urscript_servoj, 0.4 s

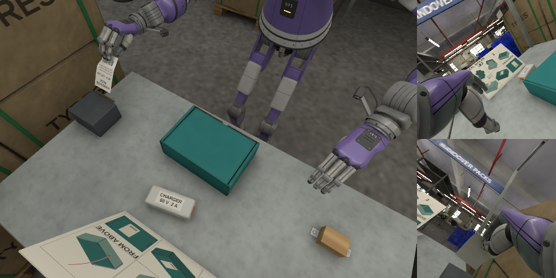R joints 3 40 13 112 -16 -5 58, 515 -375 214, 84 1 -55, 55 0 84, 0, tips 15 41 123, 20 53 125, 4 52 125, -12 48 122. L joints 26 75 -16 117 48 -31 28, 509 312 204, 36 -10 -93, -89 25 -38, 76, tips 15 -1 124, 21 -92 125, 4 -92 126, -12 -93 122. Torso joints 468. Base. Camera 836 194 702, -43 -27 -86, -55 83 2
servoj([0.0583, 0.6932, 0.2208, 1.9541, -0.2830, -0.0870, 1.0044]) # right
rq_move(255) # right
set_thumb([0.015, 0.041, 0.123]) # right
set_index([0.020, 0.053, 0.125]) # right
set_middle([0.004, 0.052, 0.125]) # right
set_ring([-0.012, 0.048, 0.122]) # right
servoj([0.4552, 1.3102, -0.2777, 2.0376, 0.8352, -0.5385, 0.4892]) # left
rq_move(52) # left
set_thumb([0.015, -0.001, 0.124]) # left
set_index([0.021, -0.092, 0.125]) # left
set_middle([0.004, -0.092, 0.126]) # left
set_ring([-0.012, -0.093, 0.122]) # left
set_torso([0.468])
set_base([0.000, 0.000, 0.0000])

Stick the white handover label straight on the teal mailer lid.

servoj([0.1576, 0.5782, 0.0060, 2.1628, -0.4497, -0.3798, 0.9821]) # right
set_thumb([0.015, 0.044, 0.122]) # right
set_index([0.020, 0.050, 0.123]) # right
set_middle([0.005, 0.050, 0.124]) # right
set_ring([-0.012, 0.048, 0.121]) # right
servoj([0.4543, 1.3102, -0.2776, 2.0374, 0.8346, -0.5379, 0.4896]) # left
set_middle([0.004, -0.093, 0.126]) # left
set_base([0.000, 0.000, 0.0001])
